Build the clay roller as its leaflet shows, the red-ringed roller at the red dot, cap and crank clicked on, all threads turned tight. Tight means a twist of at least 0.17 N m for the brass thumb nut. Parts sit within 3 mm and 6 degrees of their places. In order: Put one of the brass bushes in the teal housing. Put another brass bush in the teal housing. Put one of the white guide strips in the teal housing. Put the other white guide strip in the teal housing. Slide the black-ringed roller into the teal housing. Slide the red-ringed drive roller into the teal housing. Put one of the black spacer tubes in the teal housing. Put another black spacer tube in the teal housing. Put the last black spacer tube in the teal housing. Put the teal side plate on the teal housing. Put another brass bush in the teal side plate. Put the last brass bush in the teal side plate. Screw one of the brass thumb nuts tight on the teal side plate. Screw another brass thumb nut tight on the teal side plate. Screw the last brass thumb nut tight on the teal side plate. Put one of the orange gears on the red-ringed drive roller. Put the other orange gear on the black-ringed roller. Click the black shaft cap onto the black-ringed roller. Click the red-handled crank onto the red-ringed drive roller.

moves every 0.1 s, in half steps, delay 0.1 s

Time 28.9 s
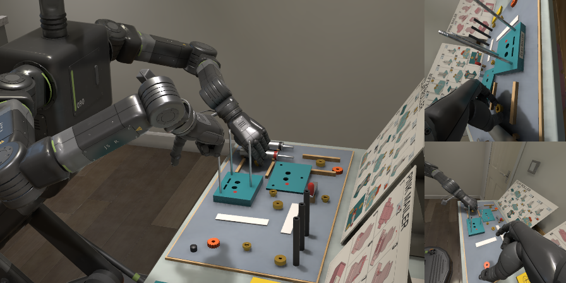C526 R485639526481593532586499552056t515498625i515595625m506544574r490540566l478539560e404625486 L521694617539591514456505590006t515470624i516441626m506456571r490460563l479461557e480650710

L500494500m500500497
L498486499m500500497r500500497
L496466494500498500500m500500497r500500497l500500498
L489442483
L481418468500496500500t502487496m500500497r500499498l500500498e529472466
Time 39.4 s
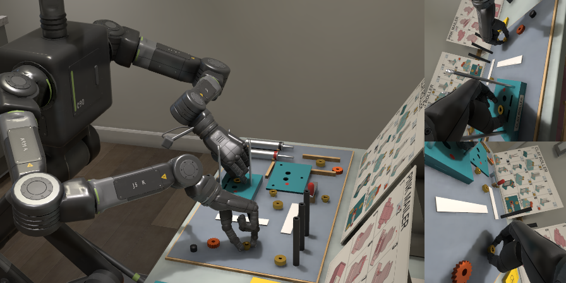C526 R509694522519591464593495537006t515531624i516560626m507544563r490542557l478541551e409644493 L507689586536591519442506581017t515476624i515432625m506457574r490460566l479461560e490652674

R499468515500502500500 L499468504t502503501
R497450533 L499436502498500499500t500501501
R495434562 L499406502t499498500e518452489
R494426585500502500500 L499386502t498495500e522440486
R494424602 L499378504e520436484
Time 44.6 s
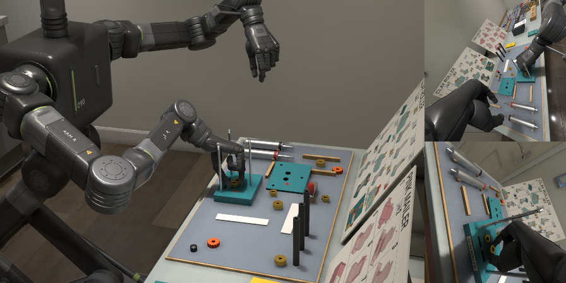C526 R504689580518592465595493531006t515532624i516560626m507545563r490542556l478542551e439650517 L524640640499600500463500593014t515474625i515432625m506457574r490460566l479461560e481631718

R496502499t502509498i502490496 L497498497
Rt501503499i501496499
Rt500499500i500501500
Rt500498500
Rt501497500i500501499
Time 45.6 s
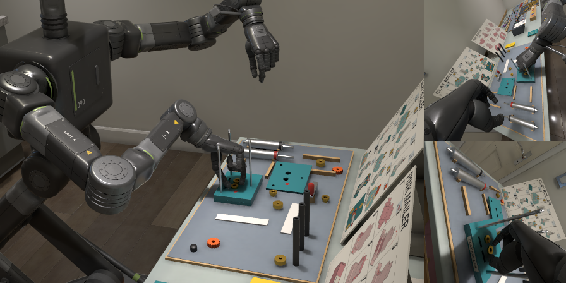C526 R504689580518592465595493531012t513528623i515566625m507545563r490542556l478542551e439650517 L524640640499600500463500593014t515474625i515432625m506457574r490460566l479461560e481631718

Rt502494501 Lt500501500i500498501m500500501
Rt503494501 Lt500509501i500489502m499499511
Lt500523502i503477502m498489532
Lt500532499i506469499m498461547
Rt503495501 Lt500529497i506475497m498439538
Li506485496m502453518
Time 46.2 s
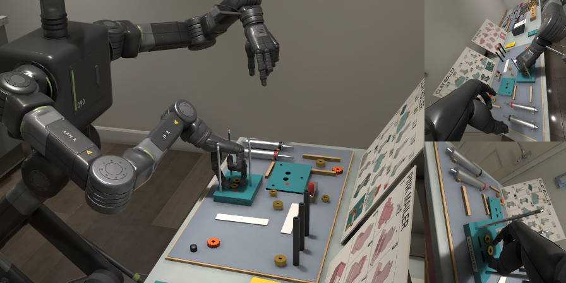C526 R504689580518592465595493531015t514526623i515566625m507545563r490542556l478542551e439650517 L524640640499600500463500593064t515499626i519404627m504435617r490460566l479461560e481631718

Lm503472502
Lm502490499
hold
Rt503496501
hold
hold
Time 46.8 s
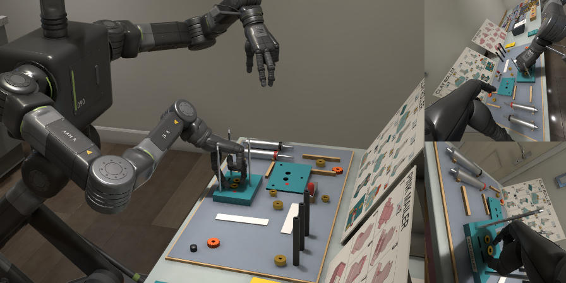C526 R504689580518592465595493531015t515525624i515566625m507545563r490542556l478542551e439650517 L524640640499600500463500593096t515512623i523399626m506394625r490460566l479461560e481631718

R497490497
R497472497
R499434497
R498400499t498503500i500501500m500499505r500500503l500498504e520450498
R497378501t498505500m500499504r500499504l500499503e526436498
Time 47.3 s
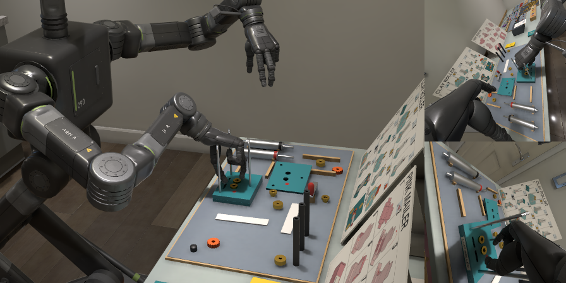C526 R504682580518592465595493531019t517522625i515566625m507545563r490542556l478542551e440648517 L524640640499600500463500593096t515512623i523399626m506394625r490460566l479461560e481631718

R497378501t498504500m500499508r500498507l501498506e525434500
R498394499r500500504l501499503
R498420499r500500504l500500502
R496456499m500500502r500500502l500500502
R498480499m499500502
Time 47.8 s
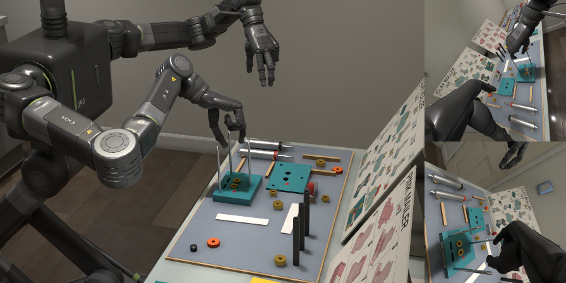C526 R504658580518592465595493531014t515526625i515568625m507543571r490541563l478540556e445635517 L524640640499600500463500593096t515512623i523399626m506394625r490460566l479461560e481631718

Rr500500502
Rm500500502l500500502
Rr500500502
Rt500499500i500501500
Rt500491502i500511502m500501501
Rt500478502i500524502
Rt500468499i500532498
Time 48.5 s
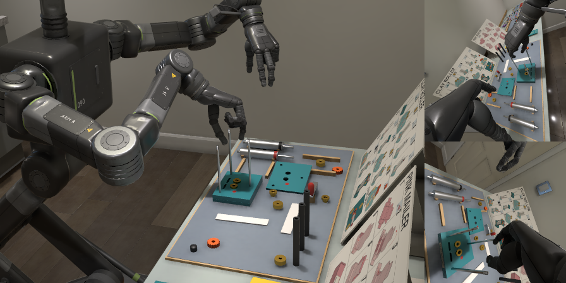C526 R504657580518592465595493531018t515524625i515571626m507543574r490541566l478539559e445634518 L524640640499600500463500593096t515512623i523399626m506394625r490460566l479461560e481631718

Rt500471497i500527496r500499500
R497498497t499478496
hold
hold
hold
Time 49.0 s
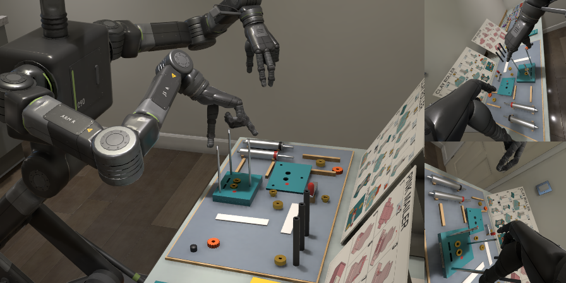C526 R504657580518592465595493531071t515489623i515606624m507544575r490540566l478539559e445634517 L524640640499600500463500593096t515512623i523399626m506394625r490460566l479461560e481631718

R505492491504504501500t500510502i500495502 Lt500491501i501503500m500506500
R515486482506510502500t500516502i500489502 Lt500485501i501508500m500512500
R533486465511518504500t500515499i500489501 Lt500486501i500508499m500513500
R547494451515524505500t500507498i500488498 Lt500488500m500512500
R560512438520530505500t499496500i500489491 Lt500488500i500506499m500512500
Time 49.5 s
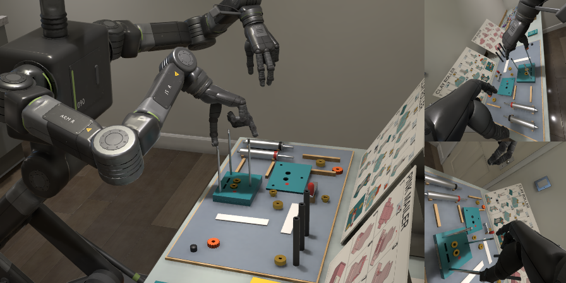C526 R507655577515593467597494525056t515498624i515596626m507544575r490540566l478539559e445633517 L524640640499600500463500593078t515498624i524407627m506404625r490460566l479461560e481631718

R562528437521532505500i501487484 Lt500487500i500511500m500512500
R562540437522534503500i501489485 Lt500488500i500512500m500512500
R560544436522534503500t500498500i501490490e496520501 Lt500490500i500512500m500512500
R558546436521534501500t500505501i499501502e497518503 Lt500492500i500512500m500511500
R558548436521534501500t501512501i500499501m500500498r500501498l501500499e498518506 Lt501500500i500502500m500501500
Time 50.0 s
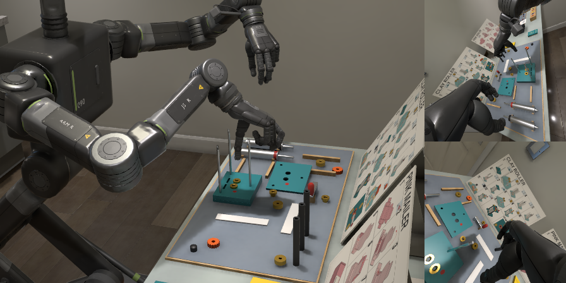C526 R521662564503598481600497498051t515494624i516576608m507544575r490540566l478539559e444637517 L524640640499600500463500593045t515481625i523421625m506422625r490460566l479461560e481631718

R558550437522532499500t500505500i500496499m499500500r499500500l501500500 Lt501494498i500503499m500503499r500500498l500500498
R554552441520532496500t501505499i501498497 Lt500498500i500503500m500503500r499500500l501500500
R545564450516526497500t500505494i500499498m500500501r500500501 Lt500497500i500504500m500503500
R531576464511520498500t500511487i500498500 Lt500501501i500500501m500500501r500500501l500500501
R515586482t500513483i500497500 Lt500499500i500501500m500501500
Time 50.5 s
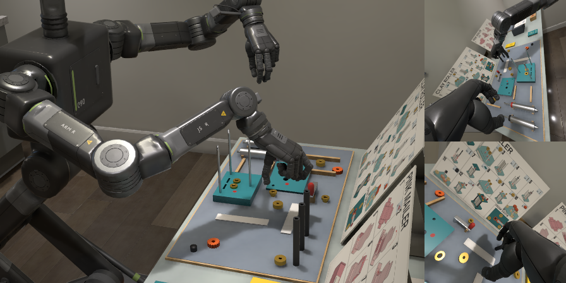C526 R535675550500600498596500472040t516504624i516575608m506544574r490540566l479539559e444642519 L524640640499600500463500593032t515476624i524429625m506429625r490460566l479461559e481631718

R505584491t500510487 Lt500494499i500503499m500503499r500500499l500500499
R499564497t501509493 Lt499500500i500502500m500501500r500499500l501500500
R496538499501500498500t500499502i501497499m500500499r500500499 Lt500502500r500500501
R497514501t500501499i500500499m500499500r499500500 Lr500500501
Rt500499499i500499500
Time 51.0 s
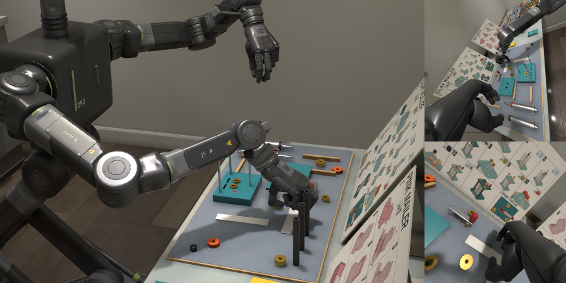C526 R537692548500600500595500469023t516520608i517571608m506544574r490540566l479539559e442650522 L524640640499600500463500593029t515475624i524430625m506430625r490460566l479461559e481631719

R498498499t500504497i500498499m500500499r500500499l500500499
Rt501502499i500501500m500501500r501500500l500499500
Rt500503499i500498499m500500499r500500499
Rt501501500i500502501m500500501r500500501l500500501
hold
